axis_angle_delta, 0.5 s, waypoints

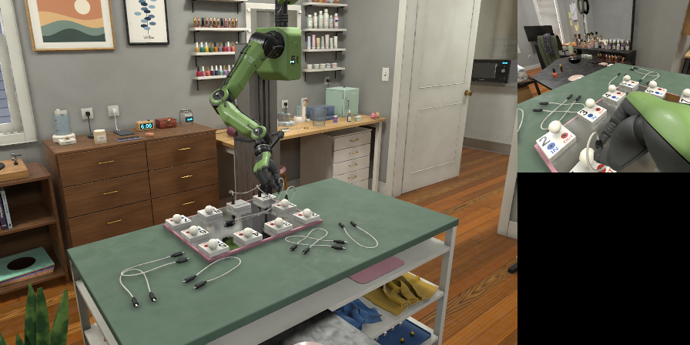R 450 -572 939, 58 6 -81, 16 -99 4, 1, tips 14 35 124, 16 57 125, 6 44 66, -10 42 58. Base. Camera 1286 -1674 1415, -61 73 -29, 77 64 -2

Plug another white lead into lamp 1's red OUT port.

position: 0.1 0.0 -3.1; rotation: 0.47 0.26 -0.84 6.4; gripper: 0.0; thumb: 0.1 0.6 -0.2; index: 0.1 -0.6 -0.2; middle: 0.0 0.0 -0.1; ring: 0.0 0.0 0.0
base: 0.0 0.0 0.0
